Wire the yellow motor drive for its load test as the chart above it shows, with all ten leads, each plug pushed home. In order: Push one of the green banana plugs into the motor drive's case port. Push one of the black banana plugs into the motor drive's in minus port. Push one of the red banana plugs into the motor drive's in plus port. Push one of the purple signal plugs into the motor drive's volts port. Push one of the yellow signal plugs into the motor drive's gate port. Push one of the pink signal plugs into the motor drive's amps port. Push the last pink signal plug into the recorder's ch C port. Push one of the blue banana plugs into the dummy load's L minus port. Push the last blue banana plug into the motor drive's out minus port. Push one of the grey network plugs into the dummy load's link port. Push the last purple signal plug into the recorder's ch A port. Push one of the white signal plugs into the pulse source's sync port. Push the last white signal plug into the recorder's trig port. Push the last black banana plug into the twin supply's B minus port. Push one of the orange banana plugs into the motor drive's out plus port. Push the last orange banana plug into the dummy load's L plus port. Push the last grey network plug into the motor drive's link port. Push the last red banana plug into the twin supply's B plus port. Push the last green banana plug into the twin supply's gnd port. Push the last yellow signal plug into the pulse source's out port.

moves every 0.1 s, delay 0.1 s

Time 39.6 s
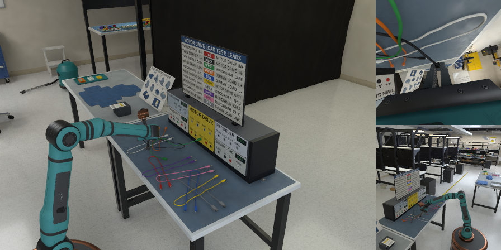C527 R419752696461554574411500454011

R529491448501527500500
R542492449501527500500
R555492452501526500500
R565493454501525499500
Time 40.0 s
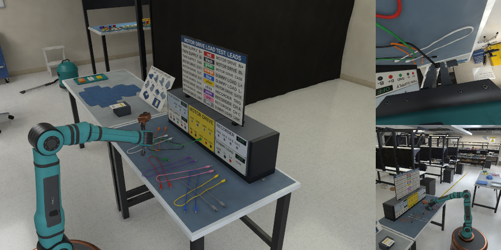C527 R424750682480553582403500477011

R571494456501524499500
R572491460501524499500
R567479473501524499500
R559468490501525499500
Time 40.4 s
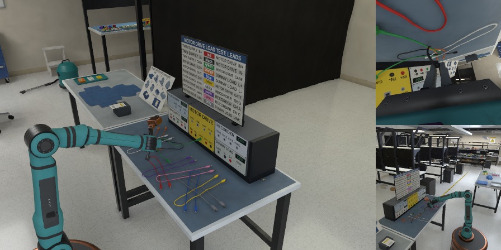C527 R446748667505552585400499506011

R550467508501527499500
R544474521501528499500
R539485529501528499500
R537492532501527498500
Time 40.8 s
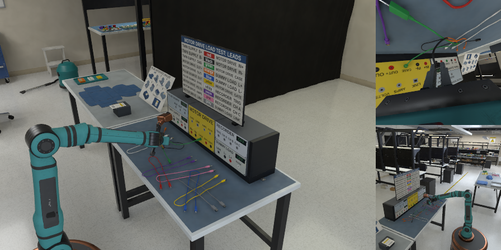C527 R463740666527551581405499532011

R531496529501524498500
R526496524501520498500
R521496520501517498500
R518497518501515499500
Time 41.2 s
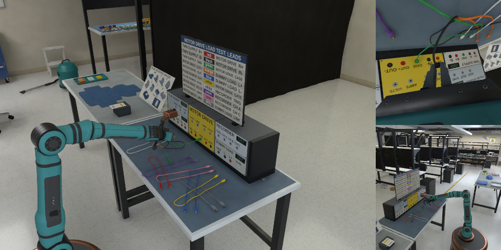C527 R474739674548551572417500556011

R515498515501513499500
R513497513501511499500
R511498511501509499500
R511498509501508499500
